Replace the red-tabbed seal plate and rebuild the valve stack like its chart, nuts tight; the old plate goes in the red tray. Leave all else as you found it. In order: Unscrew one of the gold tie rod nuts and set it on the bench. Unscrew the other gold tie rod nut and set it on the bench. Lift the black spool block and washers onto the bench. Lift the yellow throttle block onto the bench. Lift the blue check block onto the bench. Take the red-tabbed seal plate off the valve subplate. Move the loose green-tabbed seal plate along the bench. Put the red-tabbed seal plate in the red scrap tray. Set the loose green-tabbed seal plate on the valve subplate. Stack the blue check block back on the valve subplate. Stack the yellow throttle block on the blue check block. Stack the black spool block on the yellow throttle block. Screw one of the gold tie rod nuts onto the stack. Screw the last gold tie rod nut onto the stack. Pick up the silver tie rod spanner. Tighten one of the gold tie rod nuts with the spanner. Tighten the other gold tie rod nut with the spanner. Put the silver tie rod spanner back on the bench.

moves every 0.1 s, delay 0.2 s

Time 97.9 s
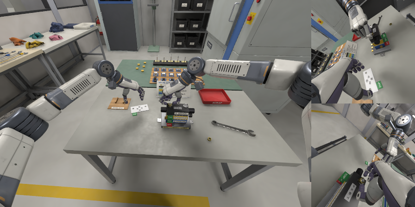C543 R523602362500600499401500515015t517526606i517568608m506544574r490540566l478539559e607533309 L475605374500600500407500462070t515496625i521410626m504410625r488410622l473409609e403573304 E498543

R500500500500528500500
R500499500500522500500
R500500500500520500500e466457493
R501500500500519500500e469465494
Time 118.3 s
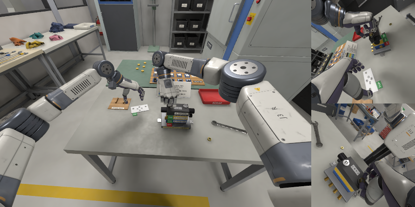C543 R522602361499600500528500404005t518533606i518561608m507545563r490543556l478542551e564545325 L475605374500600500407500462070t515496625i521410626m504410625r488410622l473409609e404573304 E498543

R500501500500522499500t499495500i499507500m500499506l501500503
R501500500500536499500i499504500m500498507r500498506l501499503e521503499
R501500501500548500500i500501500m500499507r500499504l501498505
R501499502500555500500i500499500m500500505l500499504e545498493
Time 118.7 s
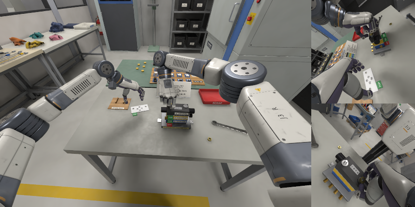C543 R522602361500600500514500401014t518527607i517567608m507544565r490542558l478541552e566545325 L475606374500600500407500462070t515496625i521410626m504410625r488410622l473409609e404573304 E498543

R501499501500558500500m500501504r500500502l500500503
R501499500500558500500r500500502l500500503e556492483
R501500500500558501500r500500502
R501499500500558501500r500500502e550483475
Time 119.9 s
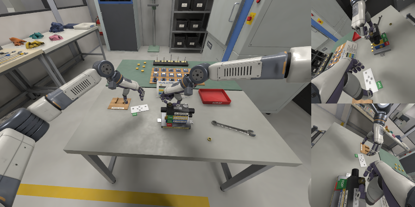C543 R523602362500600500415500553015t517526606i517568608m507544574r490541566l478539559e602517306 L475605374500600500407500462070t515496625i521410626m504410625r488410622l473409609e404573304 E498543

R501500500500518500500e473470494
R500499499500518500500e484484496
R500500499500519500500e491493499
R500501500499524500500e499502503
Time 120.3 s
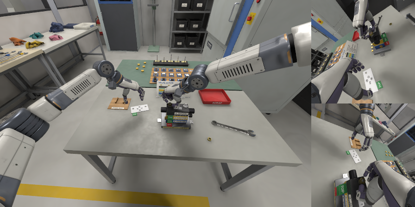C543 R523602362499600500432500573015t517526606i517568608m507544574r490541566l478539559e592505303 L475605374500600500407500462070t515496625i521410626m504410625r488410622l473409609e404573304 E498543

R500500500500529500500e507514507
R500500501501531500500e506517509
R500499501500535500500e493511511
R500500500500544500500e486519518
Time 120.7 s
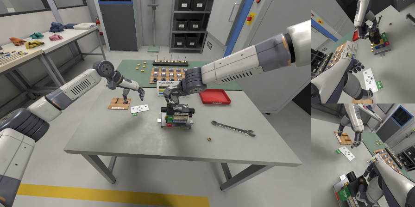C543 R523602361500600499458501591015t517526606i517568608m507544574r490541566l478539559e593507305 L475605374500600500407500462070t515496625i521410626m504410625r488410622l473409609e404573304 E498543

R499500499500552499500e482528524
R500501499499557500500
R500501499499558500500
R499500498500558499500
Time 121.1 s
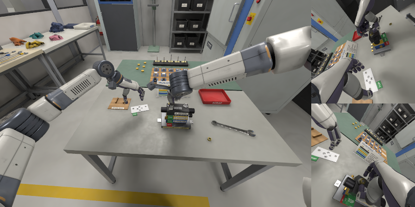C543 R523602362499600500518500598015t517526606i517568608m507544574r490541566l478539559e589516312 L475605374500600500407500462070t515496625i521410626m504410625r488410622l473409609e404573304 E498543

R498500498500558499500e460519516
R498501499499558500500
R499502499498556500500t500505500i500495500e467518510
R499501499499549499500
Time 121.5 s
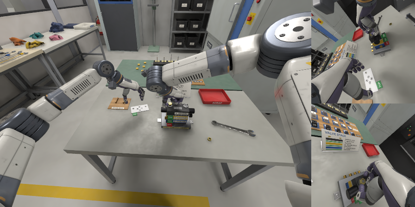C543 R523602361499600501590500543015t517526606i517568608m507544574r490541566l478539559e569524320 L475605374500600500407500462070t515496625i521410626m504410625r488410622l473409609e404573304 E498543

R499500499500539499500i500495500
R499500500500521500500i500495500
Rt500501500
R500500500t500502500i500499500
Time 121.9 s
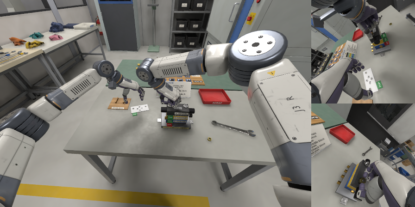C543 R523602361500600500598500479008t517531606i518563608m507544574r490541566l478539559e561529322 L475605374500600500407500462070t515496625i521410626m504410625r488410622l473409609e404573304 E498543

R500500500500500500500t500503500
Rt500503498i501495497m500500499r500500499
R500500500500495500500t501508495i502489494m500500497r500500497l501500498
R500500500500480500500t502511494i503485492e506491497
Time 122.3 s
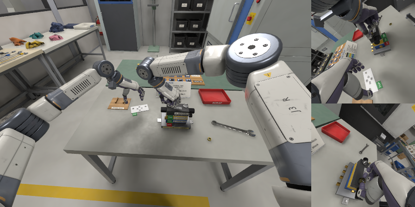C543 R523602361500600500597500477005t517532607i518562608m507544574r490541566l478539559e561530322 L475605374500600500407500462070t515496625i521410626m504410625r488410622l473409609e404573304 E498543

R501500501500464500500t501510495i502488494m500500497r500500497l501501497
R501500501500452500500m500500497r500500497e522481492
R501500501500446501500i502489495m500500497l500500498
R501500501500443500500t502508496i502490495m500500497r500500497l500500498e537484489
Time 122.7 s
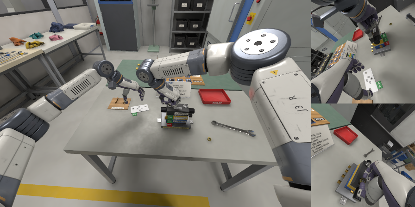C543 R523602361500600500599500514005t517532606i518560608m507544571r490541563l479540557e566524320 L475605374500600500407500462070t515496625i521410626m504410625r488410622l473409609e404573304 E498543

R501500502500443500500t502507496i502491496m500500497l500500498
R501500502500442500500t501506497i501492497m500500497r500500497l500501498e546493485
R500501502500442500500t501505497i501493497m500500497l500501498
R500501502500443500500i501494497m500500497r500501498l500501498e549505482
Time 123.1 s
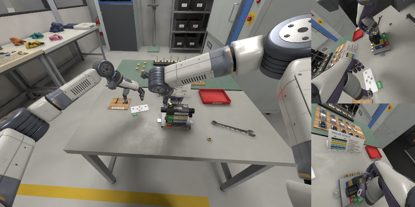C543 R523602361500600500565501576005t517532607i518560608m507544567r490541560l479540554e579520317 L475605374500600500407500462070t515496625i521410626m504410625r488410622l473409609e404574304 E498543

R500501502500445501500t500504498i501495498m500501498l500501498
R500501501500451501500t500503498i501496498r499501499e536509485
R500501501500457500500r499501499e522501488
R499501501500461500500t500502498m500500501r499501500l500500501
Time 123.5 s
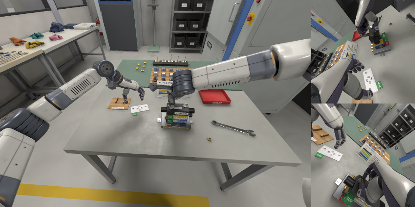C543 R523602362500600500479500598005t518532607i518560608m507544563r490541557l478541552e602522309 L475605374500600500407500462070t515496625i521410626m504410625r488410622l473409609e403573304 E498543

R499500501500465501500m500500502
R499500502500467501500e515525500
R499500502500467500500t500503498e517541503
R499501501500465500500t500503498e513554507
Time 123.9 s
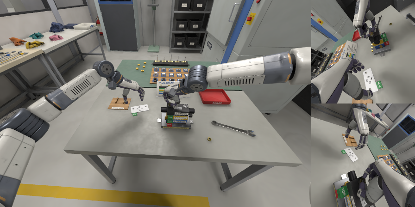C543 R523602362500600500431500572005t518532606i518560608m507545565r490542557l478542552e608527306 L475606374500600500407500462070t515496625i521410626m504410625r488410622l473409609e403574304 E498543

R499501501500463500500e505554509
R499501501500460500500
R499501501500455500500
R498501501500448500500
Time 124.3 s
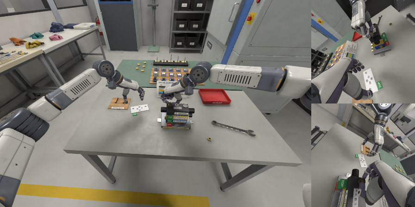C543 R523602362500600500404500529005t518532607i518560608m507545565r490542557l478542552e610546310 L474605374500600500407500462070t515496625i521410626m504410625r488410622l473409609e403573304 E498543

R498501500500444500500
R499501500499442500500e450509526
R499500500499442500500
R499500499500441499500i501495498m500500499e442498520
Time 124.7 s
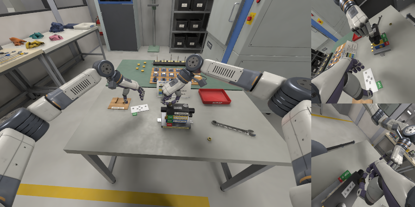C543 R522602362499600501410500456005t519532606i518560608m507545565r490542557l478542552e595554319 L475605374500600500407500462070t515496625i521410626m504410625r488410622l473409609e403573304 E498543

R499501499500441499500
R499501499500442499500r500501499l501500499e445488511
R500500499500446498500m500500499e454479506
R500499499500453498500t499503498e464474502
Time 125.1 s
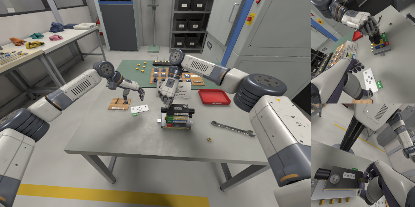C543 R522603362498600500473500404005t518533606i519560608m507545564r490542557l478542552e573553325 L475606374500600500407500462070t515496625i521410626m504410625r488410622l473409609e404574304 E498543

R501499500500470498500i500494497l500500499e478480500
R501500500500487498500m500500499r500500499
hold
hold
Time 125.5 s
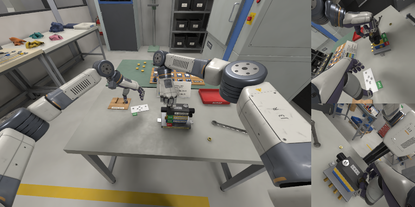C543 R522602361499600500528501404005t518533606i518561608m507545564r490543557l478542551e564544325 L475605374500600500407500462070t515496625i521410626m504410625r488410622l473409609e404573304 E498543

R500498501
R500497500
R500496500
R500495501e498493499
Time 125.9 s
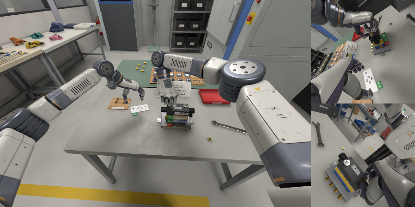C543 R522602361500600500529500404005t518533606i518561608m507545563r490543556l478542551e563544325 L475605374500600500407500462070t515496625i521410626m504410625r488410622l473409609e404573304 E498543

R500494501e497491499
R499492500e497491499
R500491500e498492499
R500491500e499491498
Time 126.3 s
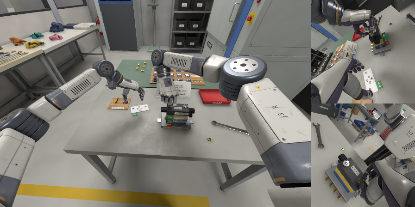C543 R522600361500600500529500404005t518533606i518561608m507545563r490543556l478542551e563542325 L475605374500600500407500462070t515496625i521410626m504410625r488410622l473409609e404573304 E498543

R500494500e498493499
hold
hold
hold
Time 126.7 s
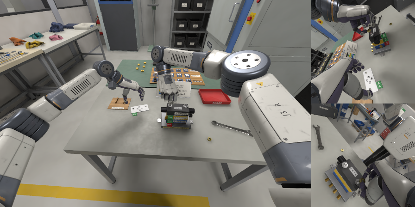C543 R522596361500600500529500404005t518533606i518561608m507545563r490543556l478542551e562538324 L475605374500600500407500462070t515496625i521410626m504410625r488410622l473409609e404573304 E498543

R508496498500507500500
R517492495500515500500
R528492492500524501500
R535495490500531501500e555494490
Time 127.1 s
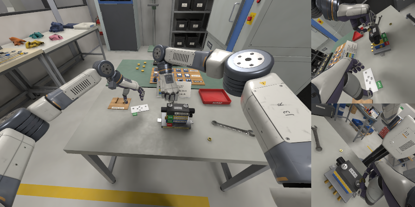C543 R524595361500600500523500403005t518533606i518561608m507545563r490543556l478542551e564538324 L475605374500600500407500462070t515496625i521410626m504410625r488410622l473409609e404573304 E498543

R541498488499537500500e563494483
R544500487499541500500e567495476
R546501487500542500500e568497469
R546501487500542500500e566499462
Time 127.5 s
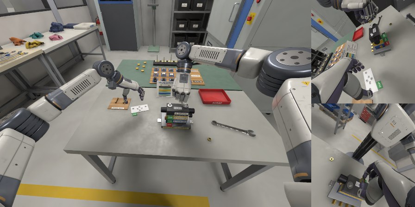C543 R539594356500600500476500403005t518533606i518560608m507545563r490543556l478542551e586536320 L475605374500600500407500462070t515496625i521410626m504410625r488410622l473409609e404573304 E498543

R543504487499540501500e559502460
R540509488499536500500e551505459
R534519490500527500500e538509467
R528529492500519500500e528513474
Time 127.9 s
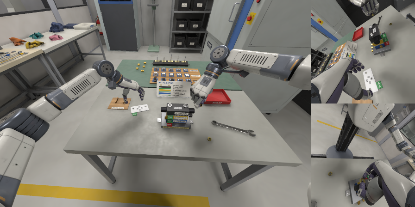C543 R560596351500600500421499438005t518533606i518560608m507545563r490543556l478542551e618536302 L475605374500600500407500462070t515496625i521410626m504410625r488410622l473409609e403573304 E498543

R520540494500511500500e516515486
R515547496
R512549497
R509545498500500500500e503524500
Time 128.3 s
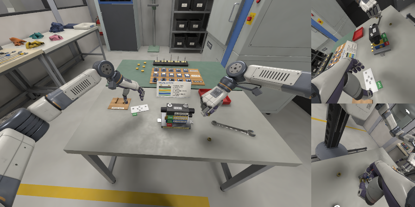C543 R569611348500600500411500454005t518533606i518560608m507545563r490543556l478542551e626542294 L475605374500600500407500462070t515496625i521410626m504410625r488410622l473409609e403573304 E498543

R506537498e501520501
R504529498
R502519499
R500511500
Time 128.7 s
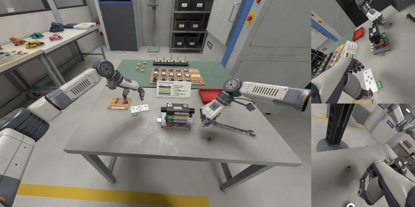C543 R572627347500600499411499454005t518533606i518560608m507545563r490543556l478542551e627550295 L475605374500600500407500462070t515496625i521410626m504410625r488410622l473409609e403573304 E498543

R500507500
R500507500
R500506500
R500504501t500502499i501495498
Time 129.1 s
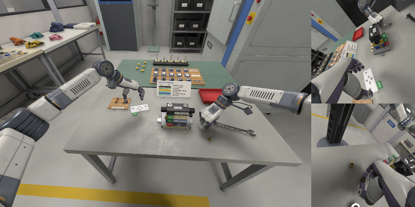C543 R573631347500600500411500454005t518533606i518560608m507545563r490543556l478542551e626552296 L475605374500600500407500462070t515496625i521410626m504410625r488410622l473409609e404573304 E498543

R500502500t500501499i500498499
R500501500t500499500i500501500
R500502500t500496501i500504500
R500503500t500494501i499506500
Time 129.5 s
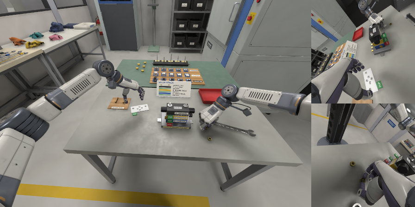C543 R573632347500600500411500454005t518532606i518561608m507545563r490543556l478542551e626553296 L475605374500600500407500462070t515496625i521410626m504410625r488410622l473409609e404573304 E498543

R500503500t499492501i499508500m500499505r500500503l500499504
R500503500t499496500i499505500m500498507r500499504l500499503
Rm500499509r500498507l501498506
Rt500500499i500502500r500499504l500500503
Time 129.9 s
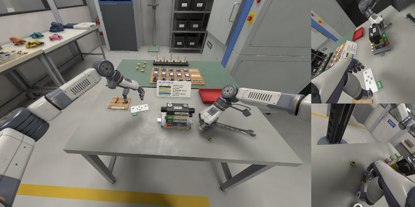C543 R573633347500600500411500454015t517525607i517568608m507543567r490542558l478541553e626553296 L475605374500600500407500462070t515496625i521410626m504410625r488410622l473409609e404573304 E498543

Rm499501504r500501503l500501503
Rr500500502l500500502
Rr500500502
R500502500m500500501
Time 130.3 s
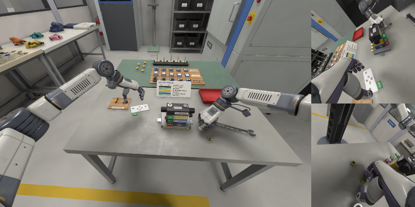C543 R573634347500600500411500454016t517525606i517568607m506544573r490542564l478540558e626553296 L475605374500600500407500462070t515496625i521410626m504410625r488410622l473409609e404573304 E498543

R500503500r500499501l501500501
R500503500r500499501l501500501
Rt500500501
Ri499502502r500500501l500499501
Rr500500501
R500502500 L500500499500499500500
R500495500 L498497492500496500500
R500486500i499502502 L496493484500493500500
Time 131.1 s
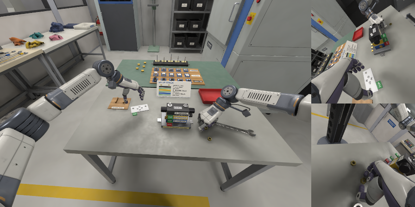C543 R573634347500600500411500454016t517525606i517568607m506544574r490540566l478539560e626553296 L475605374500600500408500462070t515496625i521410626m504410625r488410622l473409609e403573304 E498543

R500474500i500500501 L494491479500491500500
R500466500i500499499e504484494 L494491479500491500500
R501463502500502500500 L495493484500492500500
R503466506500504500500i500499499 L497496489500494500500
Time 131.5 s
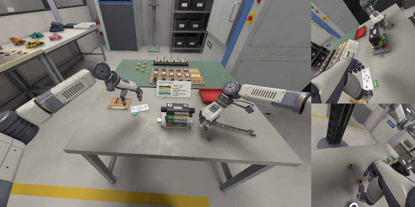C543 R573626347500600500411500454017t517525607i517570609m506544574r490540566l478539560e627551295 L473602367500600500412500453070t515496625i521410626m504410625r488410622l473409609e398573300 E498543

R505473513500508500500 L499499494
R506479519500512500500
R507487525500516500500
R507494528500518500500e495496506
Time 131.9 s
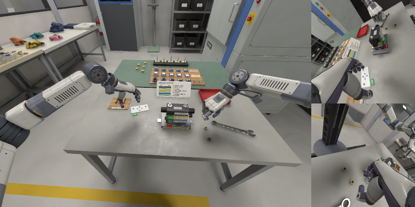C543 R574614351500600500407500462016t517525607i517569608m506544574r490540566l478539560e628547293 L472601363500600500416500446070t515496625i521410626m504410625r488410622l473409609e394572297 E498543

R507498530500519500500e494497507
R507498531500519500500e493499509
R508499531500519500500e493499508
R508498530500519500500
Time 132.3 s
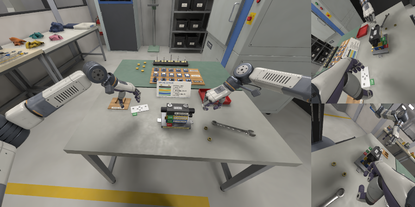C543 R577610364499600500400499491016t517525607i517569608m506544574r490540566l478539560e626545296 L472601363500600500415500447070t515496625i521410626m504410625r488410622l473409609e394572297 E498543

R507498527500517500500
R505498523501514500500
R504499516501510499500
R503499510500507499500
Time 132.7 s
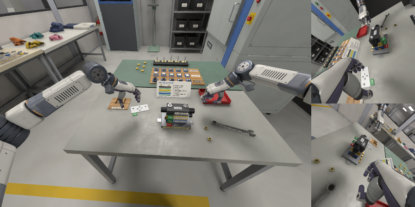C543 R580610376499600500401499516016t517525607i517569608m506544574r490540566l478539560e623545299 L472601363500600500415500447070t515496625i521410626m504410625r488410622l473409609e394572297 E498543

R501500505
hold
hold
hold
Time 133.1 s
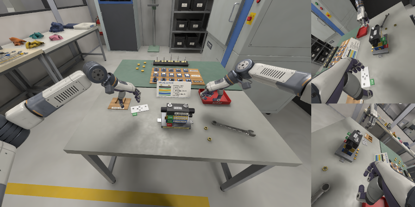C543 R581610379500600499402500522016t517525607i517569608m506544574r490540566l478539560e622545300 L472601363500600500415500447070t515496625i521410626m504410625r488410622l473409609e394572297 E498543

L499500500
R500500500
R499500500 L498500500 B500499500
R498500500 L498500500 B500497500
R497500500 L498500501 B499496501
R497500500 L497500501 B499496501
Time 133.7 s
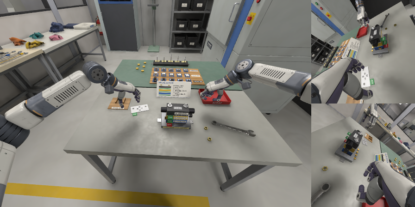C543 R581609379500600500402500522016t517525607i517569608m506544574r490540566l478539560e622545300 L471601363500600500415500447070t515496625i521410626m504410625r488410622l473409609e394572297 E498543

R496500499500501500500 L496499500 B500495501
R494500500 L495500500 B500494501
R495501501 L495501501 B499493501
R495500500 L494500501 B499493501
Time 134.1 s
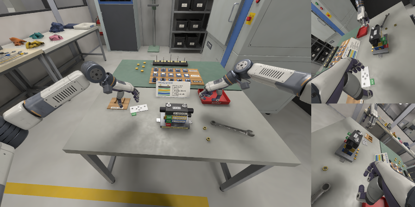C543 R579609379500600500403500522016t517525607i517569608m506544574r490540566l478539560e622545300 L470601364500600500415500447070t515496625i521410626m504410625r488410622l473409609e393572296 E498543

R493499499 L493499500500501500500 B499492501
R492500500 L492500501 B499491502
R492500500 L492501501 B499490502
R492500500 L492500502 B499490502
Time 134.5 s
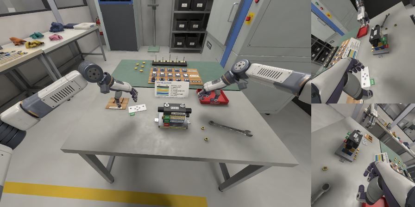C543 R576609378500600500403500523016t517525607i517569608m506544574r490540566l478539560e622545300 L467601364500600500415500447070t515496625i521410626m504410625r488410622l473409609e392572295 E498543

R491500500e498496500 L491500501 B499489502
R490500500500501500500e497495502 L490500501 B499488502
R489500500 L489500502500501500500 B498488502
R490500500 L489499502 B498488502
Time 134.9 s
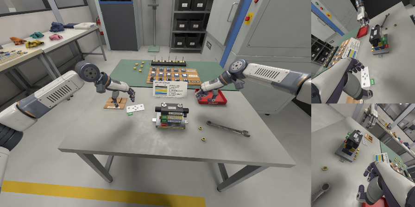C543 R573610378500600500403500523016t517525607i517569608m506544574r490540566l478539560e621544301 L463601364500600500415500447070t515496625i521410626m504410625r488410622l473409609e391572293 E498543

R489500499 L489499501 B499487502
R488500500500501500500 L488500502 B499485502
R488501501 L488501503 B498485502
R488500500 L488500502500501500500 B498485503
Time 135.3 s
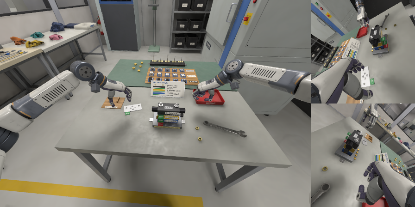C543 R568609378500600499403500524016t517525607i517569608m506544574r490540566l478539560e620543302 L459601365500600500415500448070t515496625i521410626m504410625r488410622l473409609e389572292 E498543

R487499499 L487500501 B498485503
R487500500 L486500503 B498484503
R488500501500501500500 L487500503 B498484503
R487500501e495495503 L487500503 B498483503
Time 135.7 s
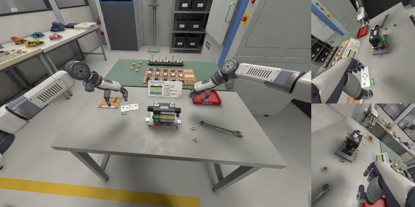C543 R563609378500600499403500524016t517525607i517569608m506544574r490540566l478539560e618543303 L454601366500600500414500449070t515496625i521410626m504410625r488410622l473409609e387572291 E498543

R486500500 L486501502500501500500 B498483503
R485500500 L485500502 B498483503
R486500501500501500500 L486500503 B498483503
R486500501 L486500503500501500500 B497483503
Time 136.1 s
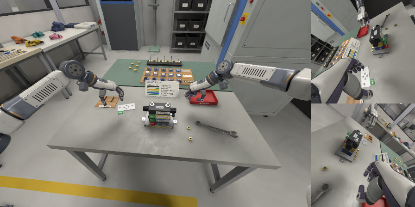C543 R557610378500600499403500525016t517525607i517569608m506544574r490540566l478539560e616542305 L447601367500600500414500450070t515496625i521410626m504410625r488410622l473409609e386572288 E498543

R486500501 L486500503e497496498 B497482503
R486500500501501501500 L486499503 B498482503
R485500501 L485500504 B498482503
R486501501500501500500 L485501504 B497483503
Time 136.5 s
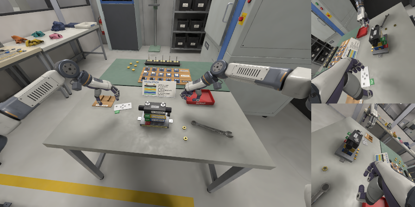C543 R551609379500600500403500526016t517525607i517569608m506544574r490540566l478539560e614541307 L441601368500600500413500450070t515496625i521410626m504410625r488410622l473409609e385571287 E498543

R485500501e491495506 L485500503500501501500 B497482503
R486499500 L485500503 B497482503
R486500502 L486500504500501500500 B497482503
R487500502500501500500 L486500503 B498483503
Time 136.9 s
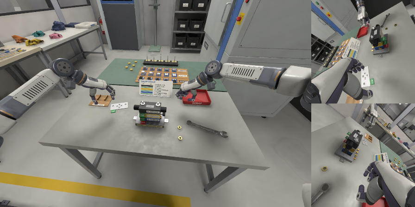C543 R545610379500600500404500527016t517525607i517569608m506544574r490540566l478539560e611540309 L435601370500600500413500451070t515496625i521410626m504410625r488410622l473409609e385570286 E498543

R486500502 L486500504 B498483503
R485500501 L486500504 B497483503
R486500501 L486500503500501500500 B497483503
R487499501500501500500 L487499503 B497484502
